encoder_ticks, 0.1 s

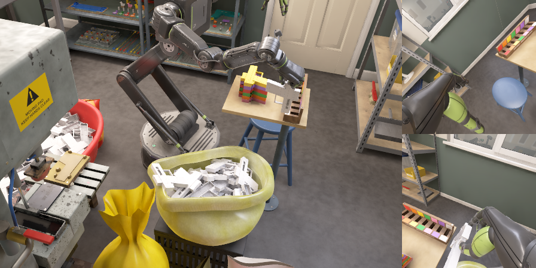R joints 74 19 -1 49 41 -95 -8, 663 -269 237, -9 38 -92, 97 24 0, 26, tips 15 18 124, 15 73 125, 6 45 63, -10 43 56, -22 41 50. L joints 90 89 -60 132 85 -85 42, 366 340 261, 0 0 -100, -100 0 0, 96, tips 15 12 123, 21 -106 124, 4 -106 125, -13 -107 122, -28 -104 102. Torso joints 332. Base. Camera 899 -1493 975, -34 68 -65, 88 48 4
2891,2259,2038,2605,2513,970,1957,26,15,18,124,15,73,125,6,45,63,-10,43,56,-22,41,50,3075,3064,1367,3545,3018,1077,2531,96,15,12,123,21,-106,124,4,-106,125,-13,-107,122,-28,-104,102,332,0,0,2048

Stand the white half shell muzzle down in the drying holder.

2875,2221,2027,2629,2499,988,1993,10,16,30,122,16,61,123,6,44,63,-11,42,56,-21,41,51,3074,3063,1367,3545,3017,1077,2531,96,15,12,123,21,-106,124,4,-106,125,-13,-107,122,-28,-104,102,332,0,0,2048
